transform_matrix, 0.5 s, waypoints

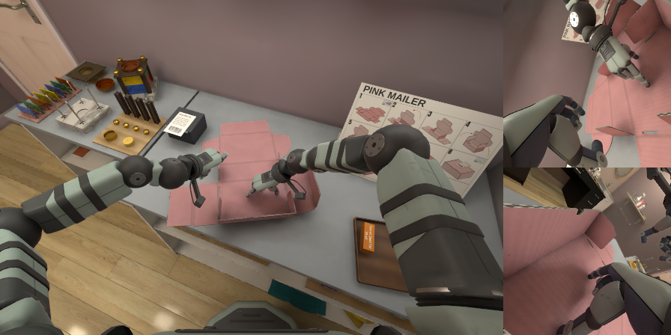R 512 -34 11, 9 2 -100, -10 100 1, 60, tips 13 -11 102, 13 86 104, 5 37 62, -9 34 55. L 541 116 125, 37 7 -93, -67 72 -21, 32, tips 13 -9 91, 13 -70 91, 5 -37 62, -8 -34 55. Base. Head 0 54. Camera 121 1 711, 58 0 -81, 0 -100 0
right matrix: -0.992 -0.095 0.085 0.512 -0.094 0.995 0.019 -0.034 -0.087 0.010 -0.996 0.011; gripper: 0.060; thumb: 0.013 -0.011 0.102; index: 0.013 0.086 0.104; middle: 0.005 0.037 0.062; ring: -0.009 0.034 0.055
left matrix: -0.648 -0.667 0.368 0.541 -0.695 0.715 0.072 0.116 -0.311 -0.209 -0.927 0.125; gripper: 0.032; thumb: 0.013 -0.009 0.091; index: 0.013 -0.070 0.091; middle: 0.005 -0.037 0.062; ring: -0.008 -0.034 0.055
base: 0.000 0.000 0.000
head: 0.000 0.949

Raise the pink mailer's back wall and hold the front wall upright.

right matrix: -0.993 -0.089 0.075 0.510 -0.089 0.996 0.007 -0.037 -0.076 0.001 -0.997 -0.005; gripper: 0.045; thumb: 0.017 -0.004 0.103; index: 0.014 0.074 0.107; ring: -0.009 0.034 0.053
left matrix: -0.872 -0.430 0.233 0.570 -0.429 0.901 0.056 0.121 -0.234 -0.051 -0.971 0.125; index: 0.013 -0.071 0.091; ring: -0.008 -0.034 0.056
